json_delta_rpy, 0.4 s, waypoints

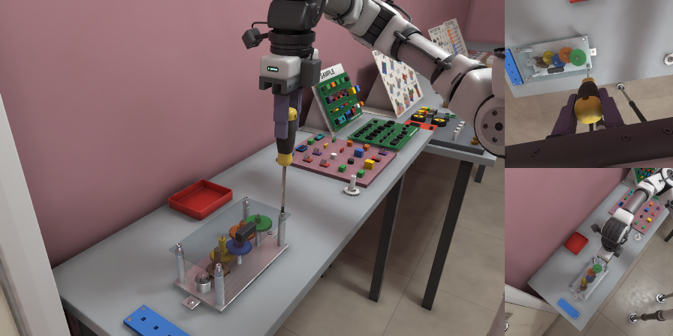R 470 296 1053, 2 -1 -100, 40 -92 1, 31. Base. Camera 12 692 1275, 73 -52 -44, -58 -82 1

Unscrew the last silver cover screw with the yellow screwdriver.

{"arm": {"position": {"x": 0.8, "y": -0.3, "z": -1.0}, "rotation": {"roll": 0.9, "pitch": 0.5, "yaw": 56.7}, "grip": 0.20}, "base": {"forward": -0.7, "left": 0.0, "turn_left": 0.0}}
